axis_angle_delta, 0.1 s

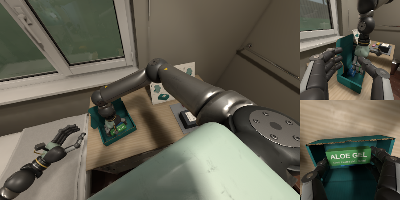R 481 10 94, 0 0 -100, -3 100 0, 100, tips 0 -61 145, 23 56 146, 0 56 146, -23 47 147. L 472 178 256, 46 -88 -8, -89 -46 -7, 38, tips 0 29 145, 23 -28 147, 0 -27 146, -23 -27 147. Base. Head -30 52. Camera 120 -36 777, 53 -31 -79, -50 -87 0

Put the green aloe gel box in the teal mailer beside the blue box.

right position: 0.2 1.2 -3.5; rotation: -0.71 -0.68 0.14 0.5; gripper: 8.5; thumb: 0.0 0.9 0.1; index: 0.0 -0.8 0.0; middle: 0.0 -0.8 0.0; ring: 0.0 0.0 0.0
left position: 0.0 0.1 0.0; gripper: 3.8; thumb: 0.0 0.0 0.0; index: 0.0 0.0 -0.1; middle: 0.0 0.0 0.0; ring: 0.0 0.0 0.0
base: 0.0 0.0 0.0
